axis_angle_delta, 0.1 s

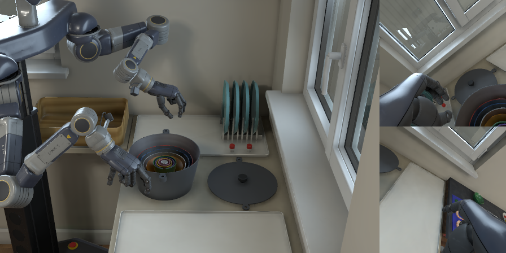R 503 -197 257, 0 0 -100, 98 17 0, 96, tips 15 -13 123, 24 106 124, 6 106 125, -10 40 66, -21 39 60. L 441 228 265, 26 13 -96, -86 -41 -30, 18, tips 15 -30 124, 23 -63 126, 6 -63 125, -10 -40 66, -22 -39 59. Base. Camera 1192 -1251 1206, -36 78 -51, 90 43 1

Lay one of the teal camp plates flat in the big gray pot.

right position: 0.0 0.0 0.0; thumb: 0.0 0.0 0.0; index: 0.0 0.0 0.0; middle: 0.0 0.0 0.0; ring: 0.0 0.0 0.0; little: 0.0 0.0 0.0
left position: 0.2 2.9 0.0; rotation: 0.39 -0.92 0.08 6.5; gripper: 1.8; thumb: 0.1 0.0 0.0; index: 0.0 0.0 0.0; middle: 0.1 -0.1 0.0; ring: 0.0 0.0 0.0; little: 0.0 0.0 0.0
base: 0.0 0.0 0.0
